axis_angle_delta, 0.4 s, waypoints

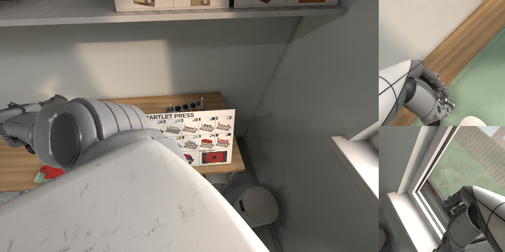R 544 -240 679, 0 0 -100, 100 0 0, 104, tips 9 -10 133, 25 112 135, 7 113 135, -11 113 131. L -114 871 43, 0 0 -100, -67 -75 0, 14, tips 16 -34 134, 25 -64 136, 7 -64 136, -11 -43 71. Base. Head 58 53. Camera 91 64 788, 32 51 -80, 84 -54 0

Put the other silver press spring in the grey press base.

right position: 0.0 0.1 0.0; ring: 0.0 0.0 0.0
left position: 4.0 -1.3 2.7; rotation: 0.00 0.02 -1.00 9.4; gripper: 0.0; thumb: 0.1 -1.0 -0.3; index: -0.1 0.5 -0.2; middle: 0.0 0.5 -0.2; ring: 0.0 0.0 -0.5
base: 0.0 0.0 0.0
